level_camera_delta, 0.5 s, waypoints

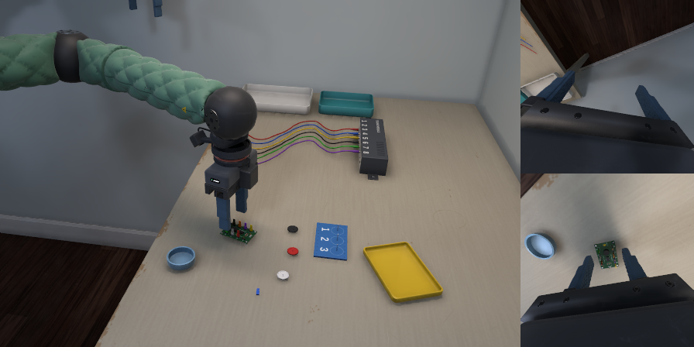R -46 527 717, 0 100 0, 46 0 89, 52. L -318 289 1353, 0 100 0, -72 0 69, 110. Camera 569, 1 52 85, 100 -1 0

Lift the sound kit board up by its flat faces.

R499529497500503500500 L500500500500500500500
